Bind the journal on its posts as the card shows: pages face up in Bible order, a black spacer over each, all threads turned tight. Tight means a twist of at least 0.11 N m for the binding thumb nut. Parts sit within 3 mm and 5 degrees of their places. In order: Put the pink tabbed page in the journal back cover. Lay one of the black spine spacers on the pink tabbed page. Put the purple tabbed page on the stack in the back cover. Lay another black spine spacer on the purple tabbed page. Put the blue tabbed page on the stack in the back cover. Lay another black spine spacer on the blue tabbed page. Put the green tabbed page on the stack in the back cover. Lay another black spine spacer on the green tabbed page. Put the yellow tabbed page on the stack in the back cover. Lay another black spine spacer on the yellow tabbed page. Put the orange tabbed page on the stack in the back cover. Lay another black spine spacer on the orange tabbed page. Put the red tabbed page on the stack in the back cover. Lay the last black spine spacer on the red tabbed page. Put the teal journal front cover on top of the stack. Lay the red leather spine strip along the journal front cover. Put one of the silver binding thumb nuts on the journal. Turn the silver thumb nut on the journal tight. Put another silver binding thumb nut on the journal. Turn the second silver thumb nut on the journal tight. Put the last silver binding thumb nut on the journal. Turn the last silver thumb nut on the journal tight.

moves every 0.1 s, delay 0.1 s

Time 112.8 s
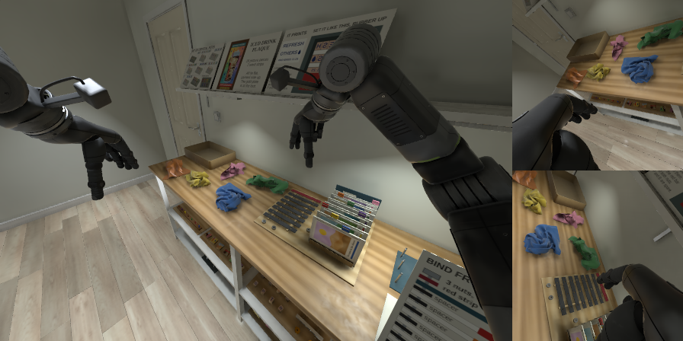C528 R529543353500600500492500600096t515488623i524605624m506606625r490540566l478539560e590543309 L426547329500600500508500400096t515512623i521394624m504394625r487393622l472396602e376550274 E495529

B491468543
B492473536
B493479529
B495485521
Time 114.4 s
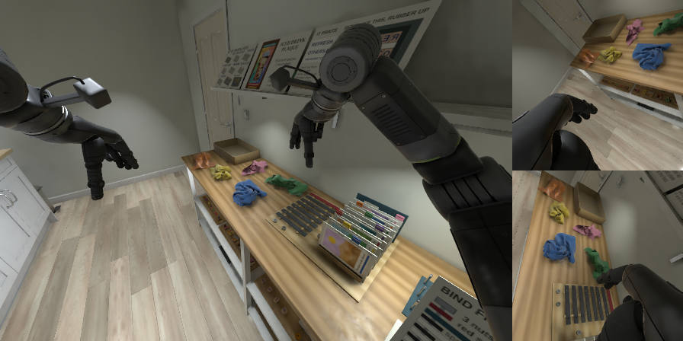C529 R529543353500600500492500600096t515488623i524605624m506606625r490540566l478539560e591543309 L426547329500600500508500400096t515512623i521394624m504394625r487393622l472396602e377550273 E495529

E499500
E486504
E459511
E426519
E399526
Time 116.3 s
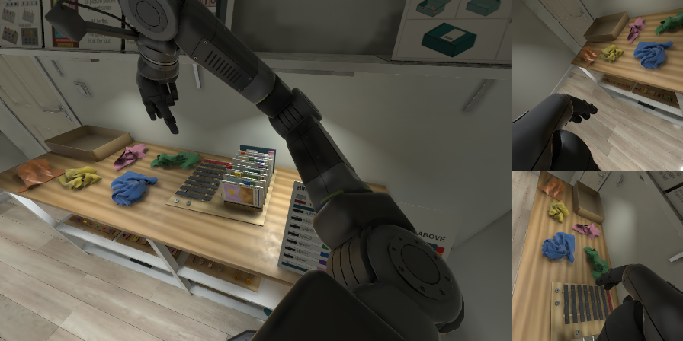C539 R447541347500600500432500574093t515492624i524598626m506602625r490540566l478539560e525538349 L380544260500600500570500429096t515512623i521394624m504394625r487393622l472396602e375546186 E457539

R526529533503512499500t500512500i500489500m500488500e536504503 L503515453500485500500e513496447
R526532536504514498500t500513500i500489500m500488500e529512504 L504519451500484500500e515505448
R525535537505515498500t500514500i500489500m500488500 L503523451500484500500e517511450
R524537537506515498500t500512500i500488500m500488500 L502527453499485500500
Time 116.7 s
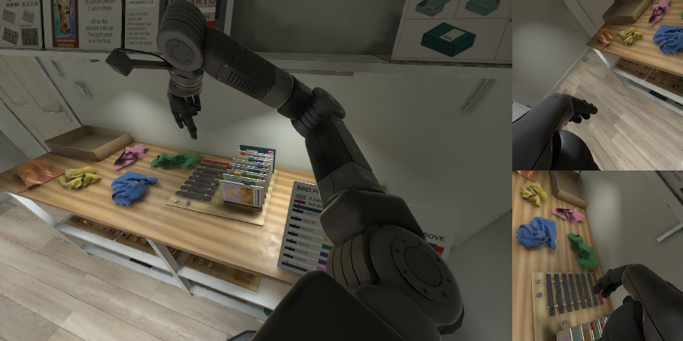C538 R456552360503600504444498583063t515507624i524583626m506586625r490540566l478539560e538539351 L380550243499600501583501444096t515512623i521394624m504394625r487393622l472396602e380545167 E457539

R525538536506515498500t500510500i500488500m500488500 L502529455499485499500
R524538535506515497500t500509500i500487500m500488500 L503529458500486499500
R524539534506515497500t500509500m500488500 L503526465500489500500
R524540533507514498500t500510500i500494500m500493500 L502522473499492500500
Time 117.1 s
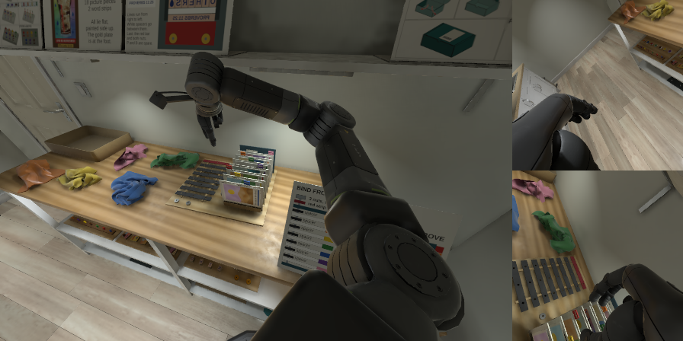C539 R465567375508599511463493593035t515521624i524568626m506572625r490540566l478539560e546547352 L381562225500600501592500462096t515512623i521394624m504394625r487393622l472396602e389551147 E457539

R524540534507514498500t500509500i500496500m500495500 L501516483499495500500
R522540535506514498500t500504500m500496500e510513499 L501509490500496500500
R523538537505514498500t500499500m500499500e507511499 L500504496500498500500
R524536538505514498500t500504499i500497499m500496499r500500499l501500499e506512499
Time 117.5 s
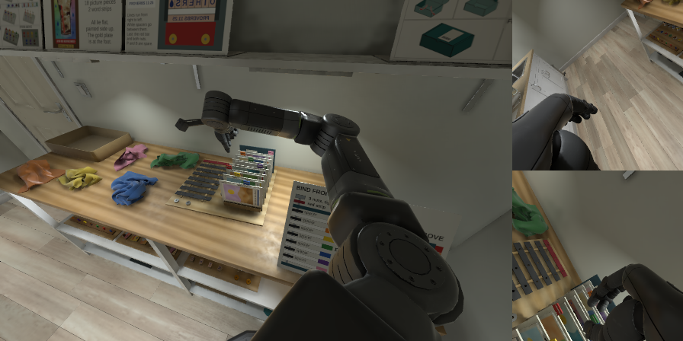C538 R476586391514597518484485597016t515531624i524561626m506562626r490540566l478539560e552555352 L381569217500600500596500471096t515512623i521394624m504394625r487393622l472396602e397554138 E457539

R526532540503514498500t500502500i500500499m500499500l501500500
R527526543501515499500
R529517546498515500500i500502500
R530507548496515501500
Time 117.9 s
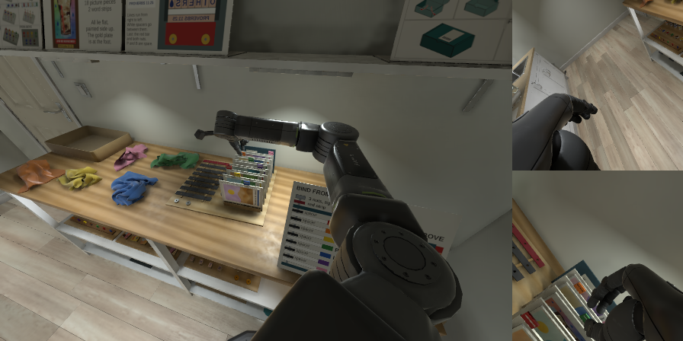C538 R485597405520596518501482598013t515532624i524561625m506561625r490540566l479539559e552558351 L381570216500600500596500471096t515512623i521394624m504394625r487393622l472396602e397554137 E457539

R529497545493513502500
R525491540491510503500
R519494531492507503500
R514501523494506503500
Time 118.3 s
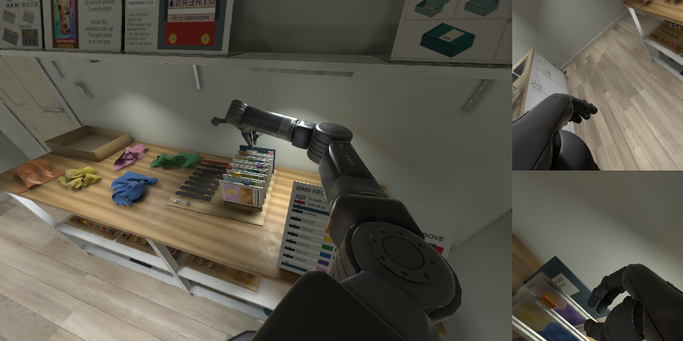C539 R497598423520598505519491598014t515532624i524561625m506561625r490540566l479539559e548558352 L381570216500600500596500471096t515512623i521394624m504394625r487393622l472396602e397554137 E457539

R507506513497503502500
R503507505
R501505501500500500500
hold
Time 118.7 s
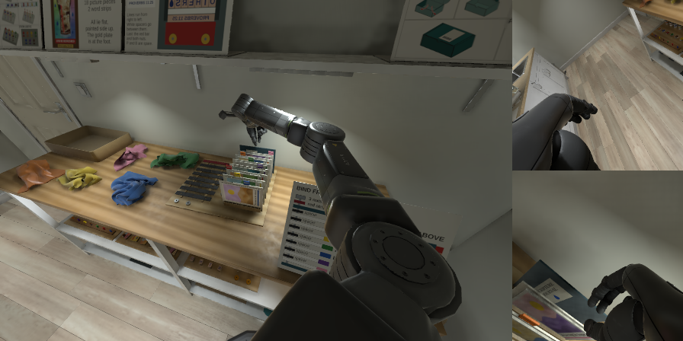C539 R501600429517598498525498597014t515532624i524561625m506561625r490540566l479539559e544559352 L381570216500600500596500471096t515512623i521394624m504394625r487393622l472396602e397554137 E457539

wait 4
R500499500
hold
hold
hold
R500506500
R500513500
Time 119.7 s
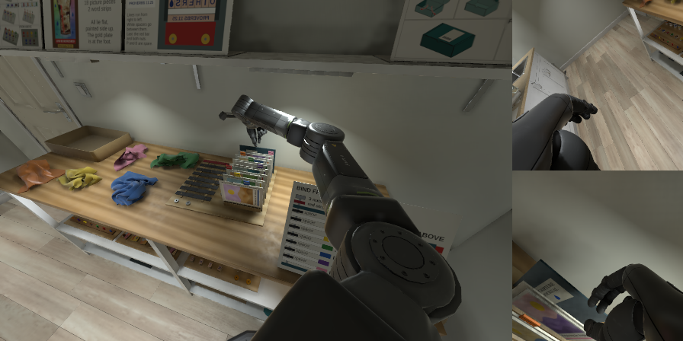C539 R501601429517598498525498597014t515532624i524561625m506561625r490540566l479539559e544559352 L381570216500600500596500471096t515512623i521394624m504394625r487393622l472396602e397554137 E457539

R500522500
R500527500
R500529500
R500527500
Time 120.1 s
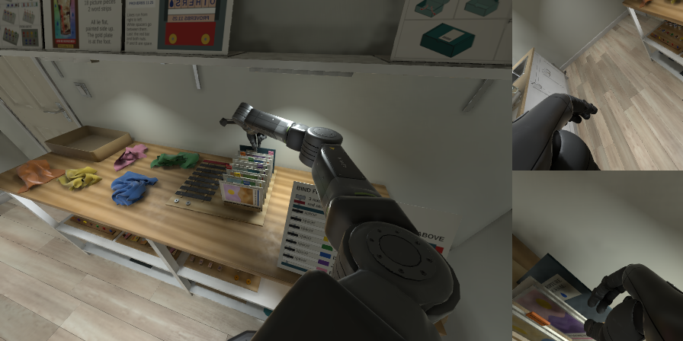C539 R501610430517598498525498597014t515532624i524561625m506561625r490540566l479539559e544564352 L381570216500600500596500471096t515512623i521394624m504394625r487393622l472396602e397554137 E457539

R500520500
R500513500e499502500
R500506500
hold
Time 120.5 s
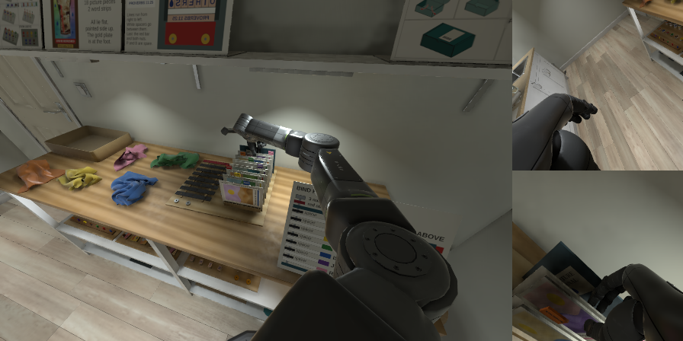C539 R500618430517598498525498597014t515532624i524561625m506561625r490540566l479539559e543566352 L381570216500600500596500471096t515512623i521394624m504394625r487393622l472396602e397554137 E457539

R500499499
Rt500503500i500499501m500497500
Rt500505500i500496501m500495500
Rt500505500i500495500m500495500
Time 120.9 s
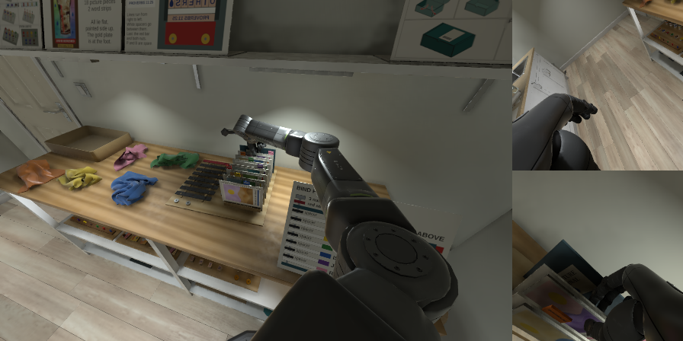C539 R500618430517598498525498597012t515533625i524561626m506560626r490540566l479539559e543565352 L381569216500600500596500471096t515512623i521394624m504394625r487393622l472396602e397554137 E457539

Rt500505500i500493500m500494500
Rt500505500i500493500m500494500
Rt500505500i500494500m500500499
Rt500505498i499497498m500497498
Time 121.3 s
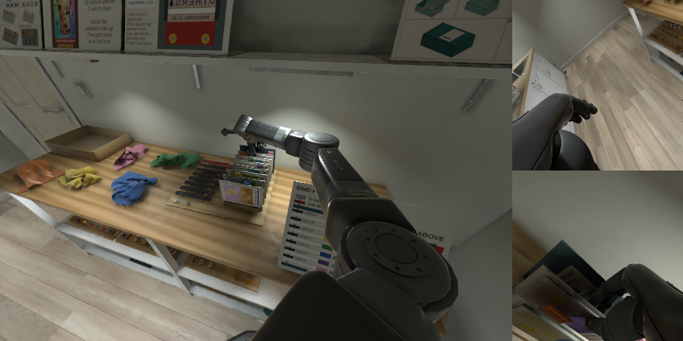C539 R500618430517598498525498597003t515538625i524555627m506555627r490540566l479539559e543565352 L381569216500600500596500471096t515512623i521394624m504394625r487393622l472396602e397554137 E457539

Rt501513495i498494497m500494496r500501498l500500498
Rt502519491i497491495m499490495r500500497
Rt502520492i498490496m499490495l501500497
Ri498489495m499489495r500500497
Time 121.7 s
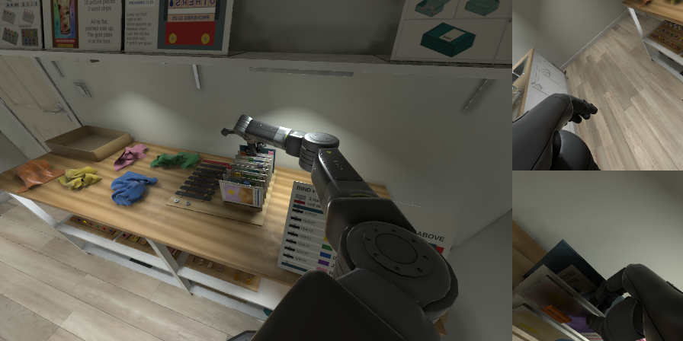C539 R500618430517598498525498597000t515539624i524555626m506555625r490540564l479539558e543565352 L381569216500600500596500471096t515512623i521394624m504394625r487393622l472396602e397554137 E457539

Ri498489496r500500497l501501497
hold
Rr500500497l500500498
Rl500500498
hold
R500495499r500501497l500501498
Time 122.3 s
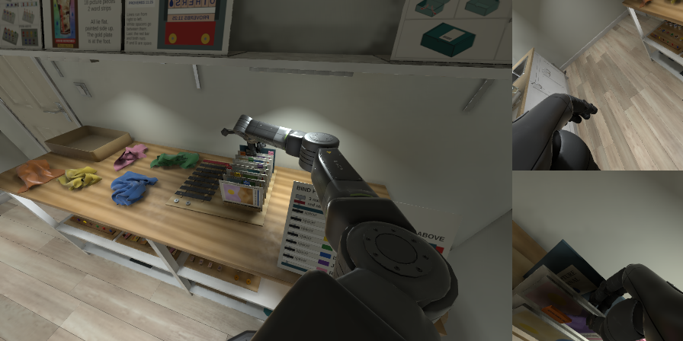C539 R500618430517598498525498597000t515539624i524554626m506554625r490540559l479540553e543565352 L381569216500600500596500471096t515512623i521394624m504394625r487393622l472396602e397554137 E457539

R501489499
R506479498500500501500
R514467495500501502500
R528467491499501504500t502520492r500501499l500501499
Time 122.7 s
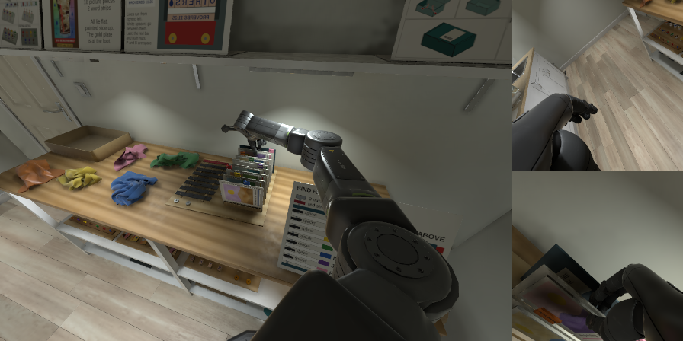C539 R502613429517599498525498597000t515539624i524554626m506554625r490541557l479541552e545564352 L381569216500600500596500471096t515512623i521394624m504394625r487393622l472396602e397554137 E457539

R541472488499502506500
R551483486499502507500
R555490485499503508500m500491496r499502499
R556494485499504508500
